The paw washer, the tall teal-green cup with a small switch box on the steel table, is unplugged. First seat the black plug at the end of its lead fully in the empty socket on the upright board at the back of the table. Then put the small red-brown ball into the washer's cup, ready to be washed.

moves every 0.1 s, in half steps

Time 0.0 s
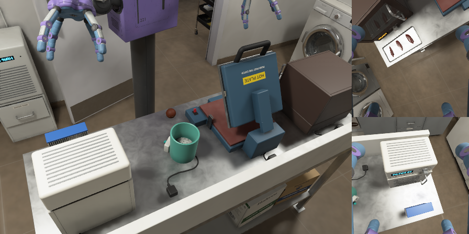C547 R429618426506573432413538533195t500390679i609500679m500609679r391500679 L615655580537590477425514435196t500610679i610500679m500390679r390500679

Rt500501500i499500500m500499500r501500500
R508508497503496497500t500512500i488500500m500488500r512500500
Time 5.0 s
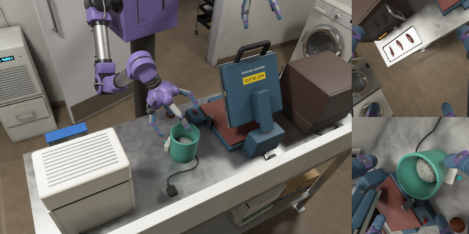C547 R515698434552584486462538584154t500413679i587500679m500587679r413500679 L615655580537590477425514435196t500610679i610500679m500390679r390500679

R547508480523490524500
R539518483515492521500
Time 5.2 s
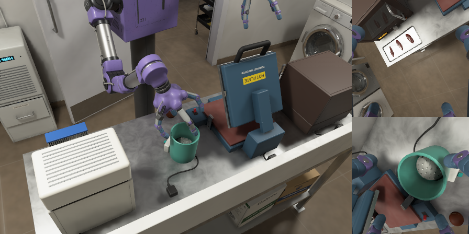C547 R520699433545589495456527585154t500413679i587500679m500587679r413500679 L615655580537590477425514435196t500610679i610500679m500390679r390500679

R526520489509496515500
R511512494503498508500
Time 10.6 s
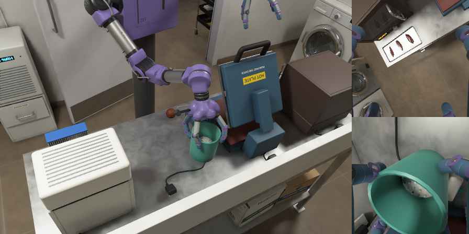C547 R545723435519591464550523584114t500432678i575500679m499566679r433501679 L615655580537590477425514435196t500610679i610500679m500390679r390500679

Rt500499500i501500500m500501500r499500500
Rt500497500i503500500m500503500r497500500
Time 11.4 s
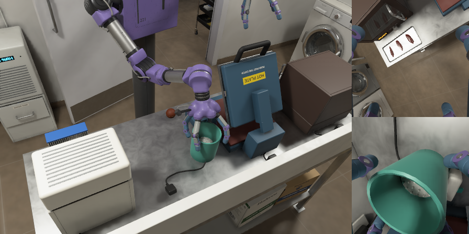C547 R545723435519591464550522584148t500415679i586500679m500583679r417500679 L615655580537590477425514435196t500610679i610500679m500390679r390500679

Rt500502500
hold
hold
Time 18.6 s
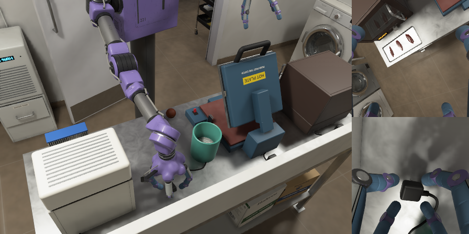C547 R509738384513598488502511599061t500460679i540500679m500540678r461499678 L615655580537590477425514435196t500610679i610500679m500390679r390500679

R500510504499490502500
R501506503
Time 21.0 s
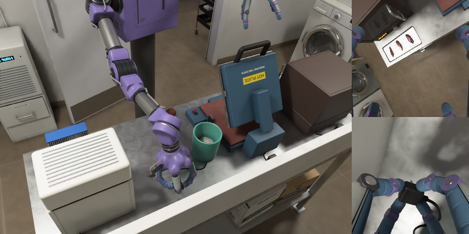C547 R516731381521594473494529596037t500473678i527501677m499530678r475499677 L615655580537590477425514435196t500610679i610500679m500390679r390500679

R541482499468496483500
R538482502468498483500
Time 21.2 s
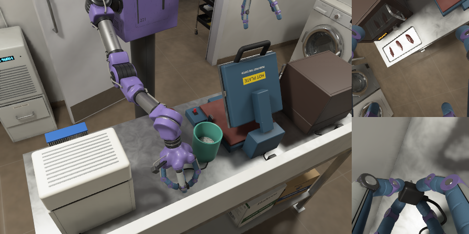C547 R521728381527589462495541591037t500473678i527500677m499530678r475499677 L615655580537590477425514435196t500610679i610500679m500390679r390500679

R533484505469498481500
R531484504469498481500
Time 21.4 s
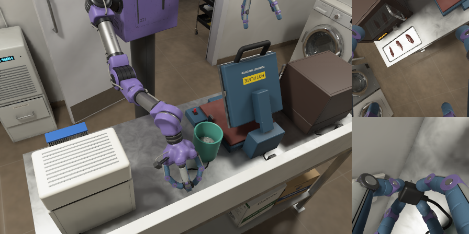C547 R525726381533582453497551586037t500473678i527500677m499530678r475499677 L615655580537590477425514435196t500610679i610500679m500390679r390500679

R528486505469500481500
R525488503467502480500
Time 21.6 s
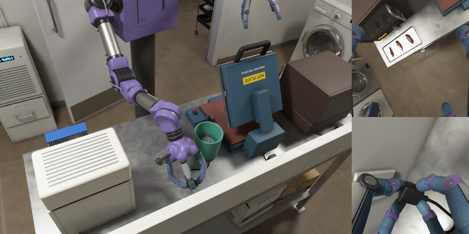C547 R528724381538573444500561579037t500473678i527500677m499530678r475499677 L615655580537590477425514435196t500610679i610500679m500390679r390500679

R519490501467502480500
R518492499468502483500
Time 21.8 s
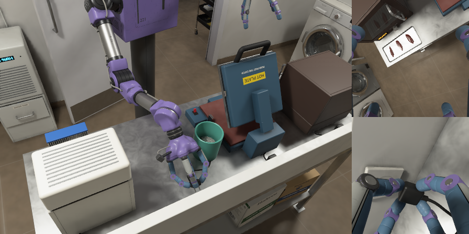C547 R530723381542563435505570571037t500473678i527500677m499530678r475499677 L615655580537590477425514435196t500610679i610500679m500390679r390500679

R516494498468502483500
R513496499468502483500t499536475i455496466m506451463r544504465
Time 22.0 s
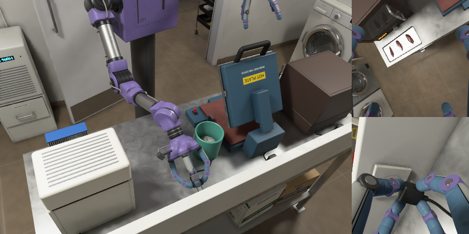C547 R532721380545553428510577563037t500473678i527500677m499530678r475499677 L615655580537590477425514435196t500610679i610500679m500390679r390500679

R510498502466500484500
R510498502466500484500
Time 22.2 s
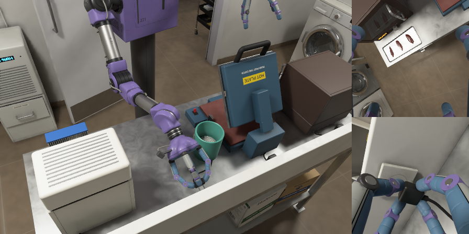C547 R534721380548541422514584553037t500473678i527500677m499530678r475500677 L615655580537590477425514435196t500610679i610500679m500390679r390500679

R513502505467498487500
R515504506468496487500
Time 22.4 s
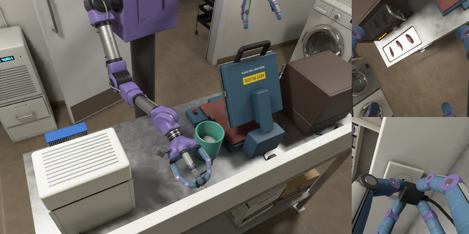C547 R535720380550529418518589542037t500473678i527500677m499530678r475500677 L615655580537590477425514435196t500610679i610500679m500390679r390500679

R514504503474496490500
R513504499480496492500
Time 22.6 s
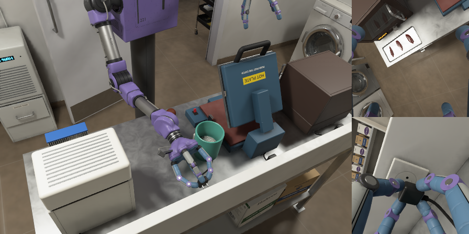C547 R537720380552519417520592534037t500473678i527500677m499530678r475500677 L615655580537590477425514435196t500610679i610500679m500390679r390500679

R510502497489498496500
hold
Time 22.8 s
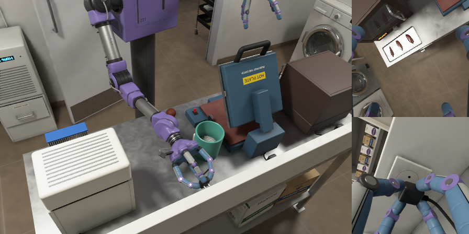C547 R538720380553514417521593529037t500473678i527500677m499530678r475500677 L615655580537590477425514435196t500610679i610500679m500390679r390500679

Rt499536475i455495466m507451462r544503466
hold
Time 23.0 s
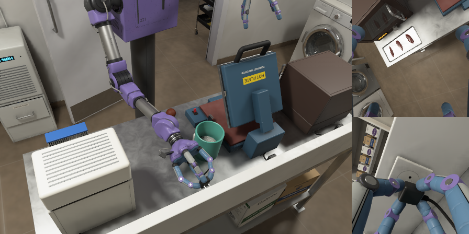C547 R538720380553514417522593529037t500473678i527500677m499530678r475500677 L615655580537590477425514435196t500610679i610500679m500390679r390500679

hold
R503498499501504498500
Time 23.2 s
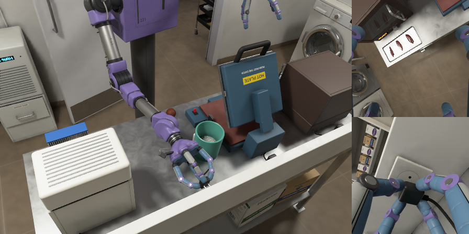C547 R538720380553514417522593529037t500473678i527500677m500530678r475500677 L615655580537590477425514435196t500610679i610500679m500390679r390500679

R503496497503506499500
R503494497504508500500
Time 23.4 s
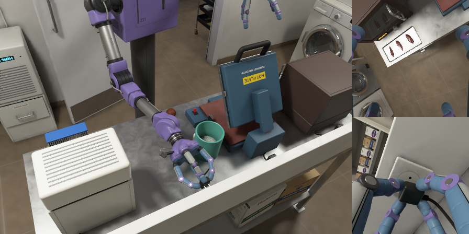C547 R538720380552514416523593529037t500473678i528500677m500530678r475500677 L615655580537590477425514435196t500610679i610500679m500390679r390500679

R501496496504508501500
R504498495
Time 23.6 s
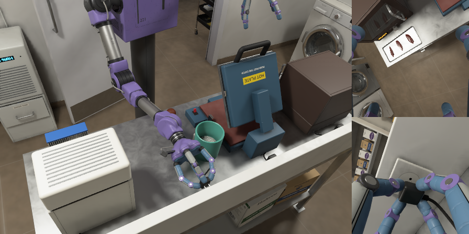C547 R538719379549515414523592530037t500473678i528500677m500530678r475500677 L615655580537590477425514435196t500610679i610500679m500390679r390500679

R504498491
R505498487
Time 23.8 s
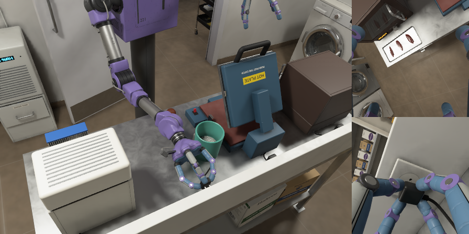C547 R539719378549516414523592530037t500473678i528500677m500530678r475500677 L615655580537590477425514435196t500610679i610500679m500390679r390500679

R507500488r543502467
R508500486
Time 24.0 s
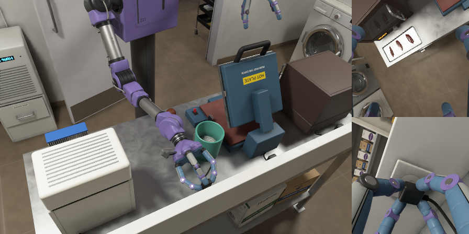C547 R540719377549516414523592530037t500473678i527500677m500530678r475500677 L615655580537590477425514435196t500610679i610500679m500390679r390500679

R507500483
R507500481
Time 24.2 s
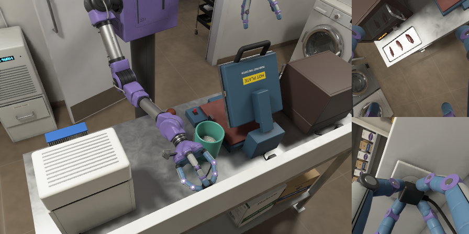C547 R540719376549516414523592530037t500473678i527500677m500530678r475500677 L615654580537590477425514435196t500610679i610500679m500390679r390500679

R509500478
R508500480
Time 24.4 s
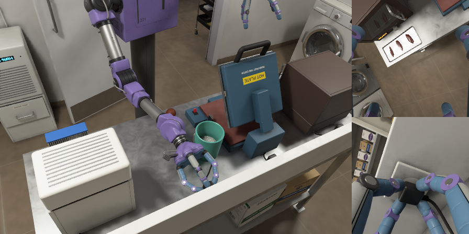C547 R541719375549516414524592530037t500473678i527500677m500530678r475500677 L615654580537590477425514435196t500610679i610500679m500390679r390500679

R509500478t500535476i453500464m500451463r545500465
R512500475
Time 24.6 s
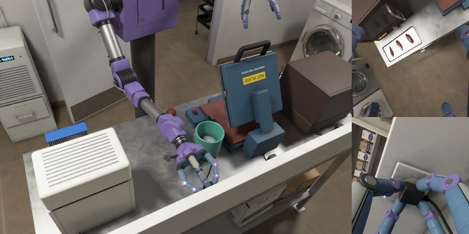C547 R541719374549516414524592530037t500473678i527501677m499530678r475500677 L615654580537590477425514435196t500610679i610500679m500390679r390500679

R512500475
R512500477
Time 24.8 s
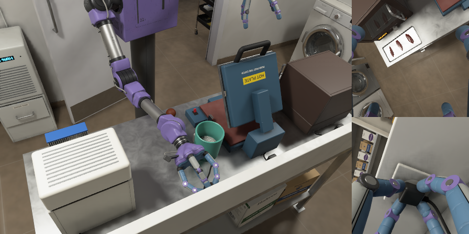C547 R541719374549515414524593530037t500475677i527503677m498531678r475501677 L615654580537590477425514435196t500610679i610500679m500390679r390500679

hold
hold
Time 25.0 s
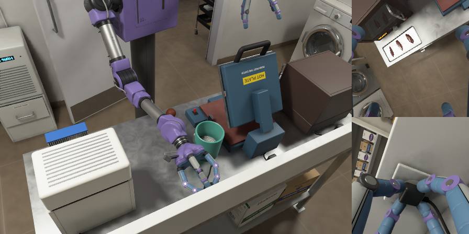C547 R541719373549515414523593529037t500475677i527503677m498531678r475501677 L615654580537590477425514435196t500610679i610500679m500390679r390500679

R506500485
R504500491
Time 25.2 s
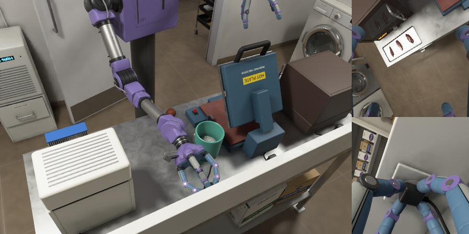C547 R541719374549515414523593529037t500475677i527503677m498531678r475501677 L615654580537590477425514435196t500610679i610500679m500390679r390500679

R501500496
R500500500
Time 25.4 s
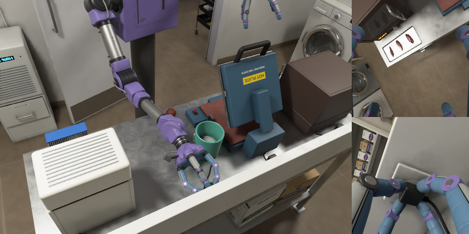C547 R541719374549515414523593529037t500474677i527503677m498531678r475500677 L615655580537590477425514435196t500610679i610500679m500390679r390500679

R499500502
hold
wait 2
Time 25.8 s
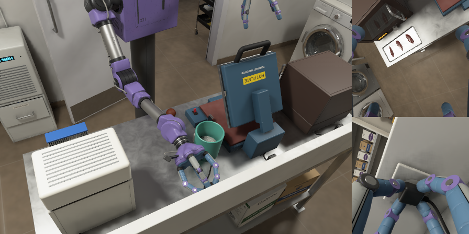C547 R541719374549515414523593530037t500474677i527502677m498531678r475500677 L615655580537590477425514435196t500610679i610500679m500390679r390500679

hold
Rt500518490i474499485m501471485r526500485
Rt500499500i499500500m500499500r501500500
Rt500498500i502500500m500502500r498500500
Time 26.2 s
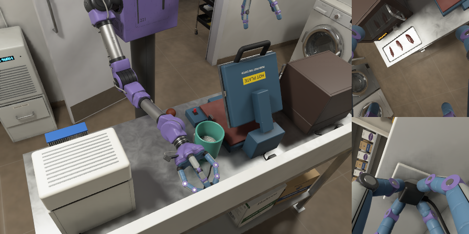C547 R541719374549515414523593530041t500472678i528502678m498532679r473500678 L615655580537590477425514435196t500610679i610500679m500390679r390500679

Rt500497500i503500500m500504500r497500500
R500500500t500494500i506500500m501505499r493500500
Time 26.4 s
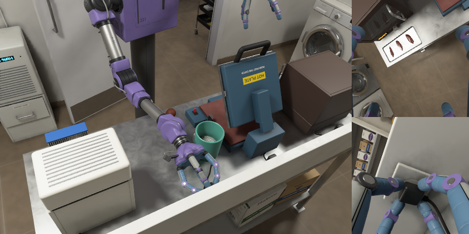C547 R541719374549516414523593530044t500471677i530502678m498535679r471500678 L615655580537590477425514435196t500610679i610500679m500390679r390500679

Rt500492501i507499501m501505500r491500501
Rt500491501i506498501m502502500
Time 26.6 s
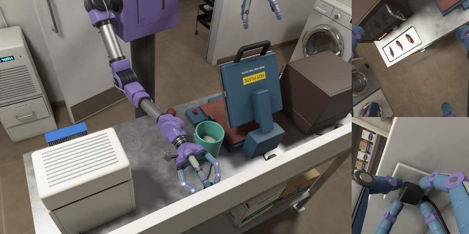C547 R541719374549516414523592530051t500467677i535502678m499538679r465500678 L615655580537590477425514435196t500610679i610500679m500390679r390500679

Rt500492502r497500501
Rt500493502m501499500
R501498498
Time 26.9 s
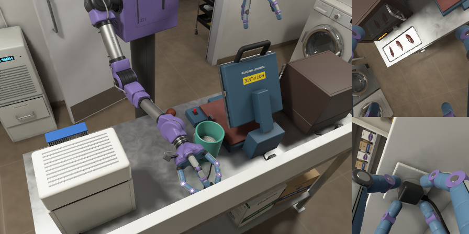C547 R541719374549516414523592530054t500463678i537500679m500537679r464500679 L615655580537590477425514435196t500610679i610500679m500390679r390500679

Rt500495502
hold
Rt500495503
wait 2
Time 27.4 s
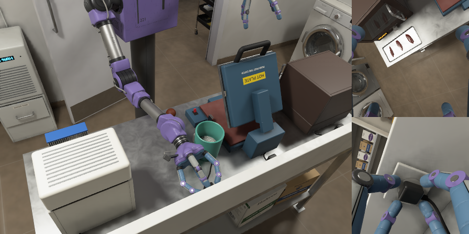C547 R541719374549515414523593530054t500463679i537500679m500537679r464500679 L615655580537590477425514435196t500610679i610500679m500390679r390500679

R488498519t500489502i505500500m500505500r495500500
R474498543502500501500t500488502
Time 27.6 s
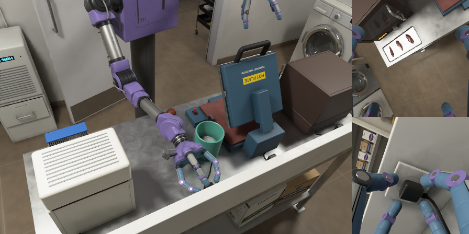C547 R539719377549516414523593530064t500456680i539500679m500539679r462500679 L615655580537590477425514435196t500610679i610500679m500390679r390500679

R454494561509502504500t500497499
R441486567516500509500t500504499
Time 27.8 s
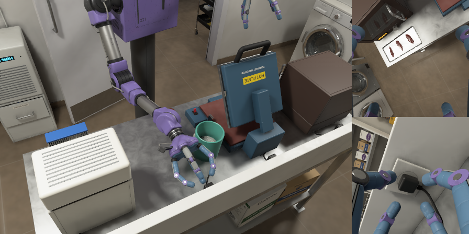C547 R534718384548520414522592534068t500454680i541500679m500542679r459500679 L615655580537590477425514435196t500610679i610500679m500390679r390500679

R440484575519496512500t500505499
R445484583523490513500
